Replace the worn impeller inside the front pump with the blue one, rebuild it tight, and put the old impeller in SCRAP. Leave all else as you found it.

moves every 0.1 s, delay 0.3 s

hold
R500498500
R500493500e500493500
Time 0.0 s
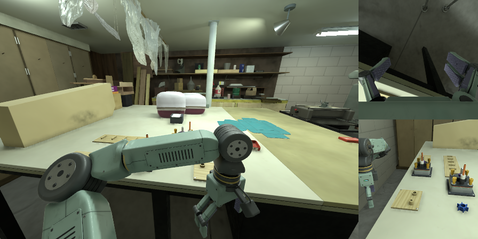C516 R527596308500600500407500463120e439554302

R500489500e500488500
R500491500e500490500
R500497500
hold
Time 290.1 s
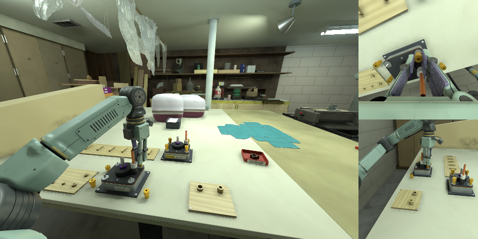C516 R457574352500600500583500444017e420554280

R499499501500498500510
R500499501500493500506
R500500500500476500500
R500500500500459500500
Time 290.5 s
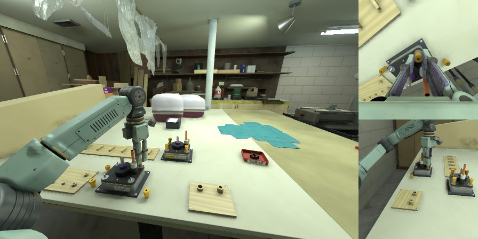C516 R457574352500600500576500435017e420554280

R501500500500452500500
R501500500500451500500
R500500500500449500500
R500500500500450500500e504490494
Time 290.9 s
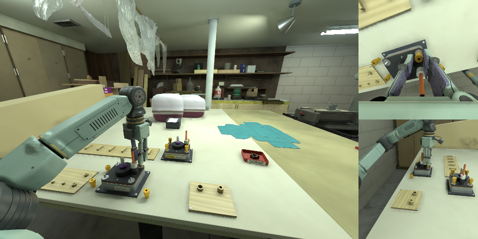C516 R457573352500600500594500466024e421551278

R500500500500450500500e502495497
R500500500500450500500e500499499
R500500500500449500500e500499499
R500500500500449500500e500500500
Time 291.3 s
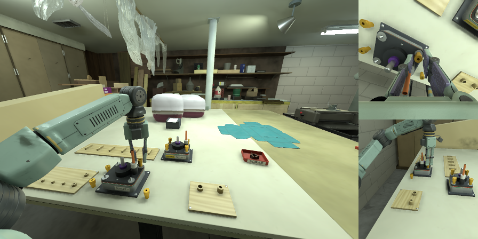C516 R457573352500600500592500540024e423545275

R500500500500449500500e500499499
R500500500500451500500e499502501
R500500500500449500500e501498499
R500500500500450500500e501497498
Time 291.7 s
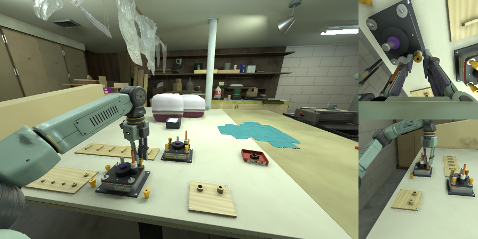C516 R457573352500600500538500593023e423544274

R500500500500449500500e501497498
R500500500500453500490
R500500499500469500500
R500499499500490500500
